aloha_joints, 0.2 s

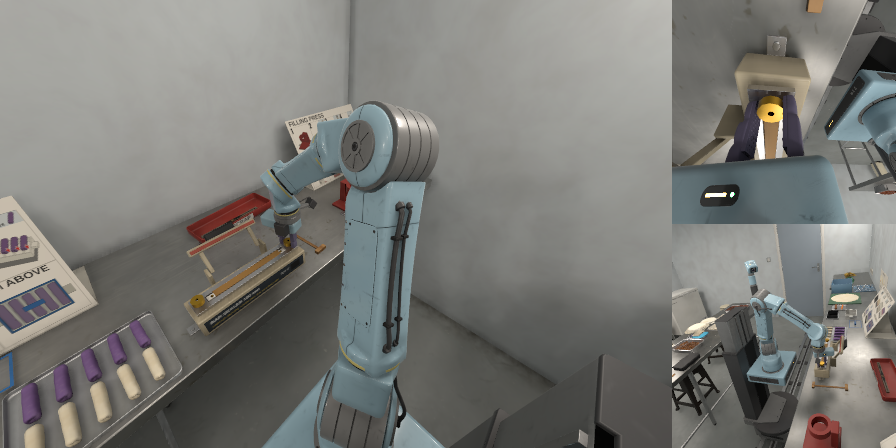R joints 67 21 54 115 -38 64 -129, 435 -168 81, 0 -1 -100, -95 -33 0, 26. Torso joints 400. Base. Camera -2 121 550, 53 -58 -62, -74 -68 0
[1.170, 0.359, 0.936, 2.008, -0.665, 1.110, -2.250, 0.36, 0.400, 0.000, 0.000, 0.000]

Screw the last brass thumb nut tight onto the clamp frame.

[1.150, 0.347, 0.908, 2.012, -0.645, 1.103, -2.149, 0.00, 0.400, 0.000, 0.000, 0.000]
